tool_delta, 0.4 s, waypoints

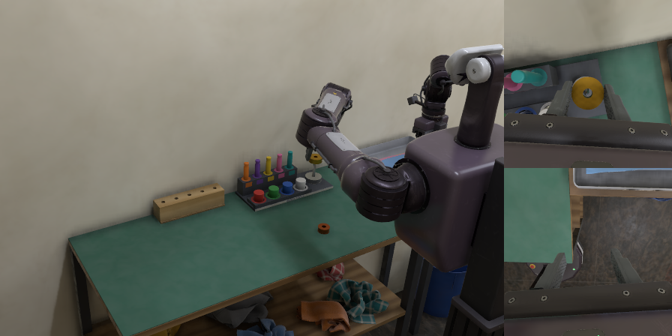R 575 857 1680, -1 100 -1, 79 1 61, 64. L 246 934 1776, -11 91 40, 96 0 27, 44. Base. Camera 1038, 2 49 87, 100 -4 0

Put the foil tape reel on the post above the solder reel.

R500500500 L498500503500500500495 B500499500
